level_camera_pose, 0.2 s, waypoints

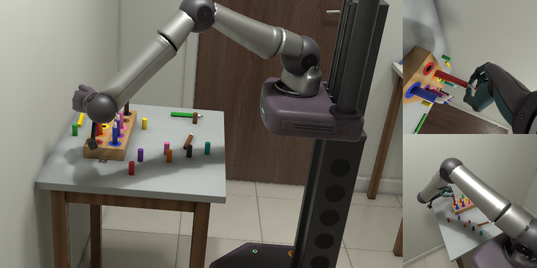R -256 635 1455, 30 34 89, -95 1 32, 1, tips 18 34 107, 19 56 108, 7 44 67, -10 41 60, -22 40 54. Base. Camera 790, 3 44 90, 100 -8 0
R436659614530534589405501532001t500500500i500500500m500500500r500500500l500500500 B500500500

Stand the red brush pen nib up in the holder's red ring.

R436660613530532590405499532000t501504498i500497499l501500499
